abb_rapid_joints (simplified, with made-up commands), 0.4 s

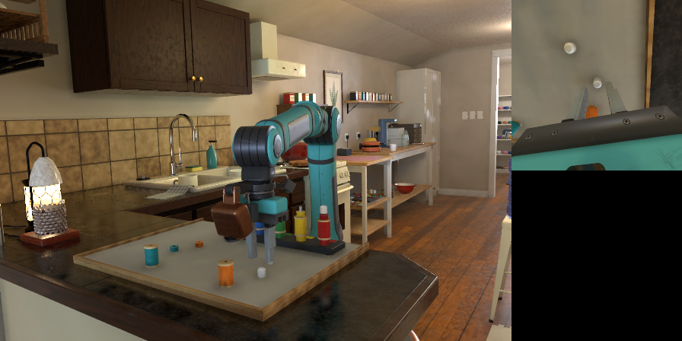R joints -38 6 91 1 82 15, 572 429 60, 0 0 -100, -39 92 0, 33. Camera 1010 1173 337, -50 -86 -12, -86 51 -4
MoveAbsJ [-37.7,6.4,91.2,1.2,82.1,14.6], v10, fine, tool0;
g_MoveTo 32.9;

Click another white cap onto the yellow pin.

MoveAbsJ [-37.8,6.5,91.1,1.2,82.1,14.7], v10, fine, tool0;
